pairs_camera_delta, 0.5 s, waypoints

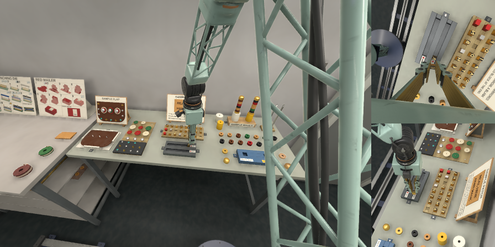R 35 94 777, 1 76 65, -14 -64 76, 16. Camera 660, 0 -76 -65

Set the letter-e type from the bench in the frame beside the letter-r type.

position x=-40 y=+3 z=+7 rotation rx=+0.2 ry=+10.3 rz=+9.2 grip=-2
